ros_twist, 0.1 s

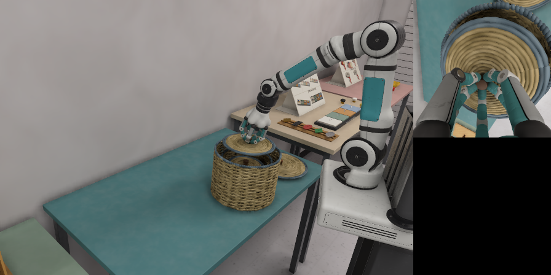R 469 -169 1032, 25 -10 -96, -49 84 -22, 17, tips 0 -18 145, 16 -5 146, 10 13 145, -9 12 145, -16 -4 146. Base. Camera 251 1093 1621, 28 -86 -43, -94 -34 7

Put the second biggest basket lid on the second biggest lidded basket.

twist: {linear: {x: 0.000, y: 0.000, z: 0.000}, angular: {x: 0.00, y: 0.00, z: 0.00}}
gripper: {position: 0.002}
thumb: {thumb_x: 0.000, thumb_y: 0.000, thumb_z: 0.000}
index: {index_x: 0.000, index_y: 0.000, index_z: 0.000}
middle: {middle_x: 0.000, middle_y: 0.000, middle_z: 0.000}
ring: {ring_x: 0.000, ring_y: 0.000, ring_z: 0.000}
little: {little_x: 0.000, little_y: 0.000, little_z: 0.000}
cmd_vel: {linear: {x: 0.000, y: 0.000}, angular: {z: 0.00}}
